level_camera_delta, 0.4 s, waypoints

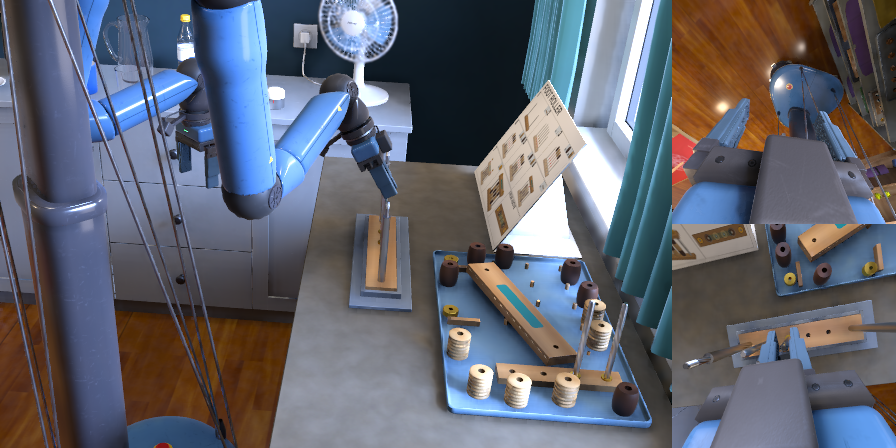R 137 674 1433, 49 87 -3, -6 0 -100, 18. L -273 725 1575, 0 100 0, 68 0 -73, 94. Base. Camera 832, 2 47 88, 100 -4 0

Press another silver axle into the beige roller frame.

R500500500500500500509 L500500500 B500500500
